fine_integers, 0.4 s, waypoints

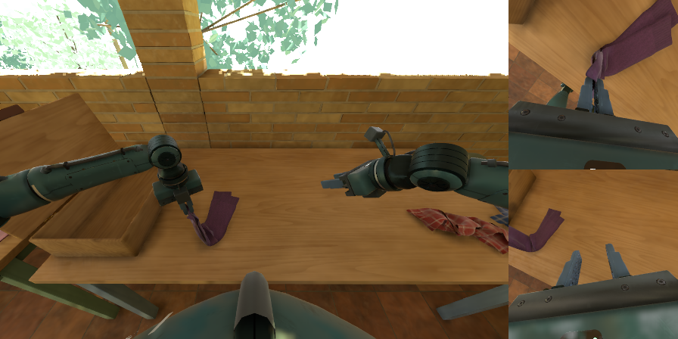R 448 -212 273, 60 36 -71, 53 -85 1, 42. L 431 201 171, 0 0 -100, 52 -86 0, 6. Base. Head 0 40. Camera 115 0 592, 77 0 -64, 0 -100 0
44756,-21231,27350,-26294,-7505,-10794,4162,43118,20089,17068,-30260,-8431,-37,552,0,0,0,10,6967

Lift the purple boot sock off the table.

44742,-21227,27353,-26289,-7508,-10795,4162,49828,13288,28771,-30943,-10586,-720,443,-10,11,0,11,6970
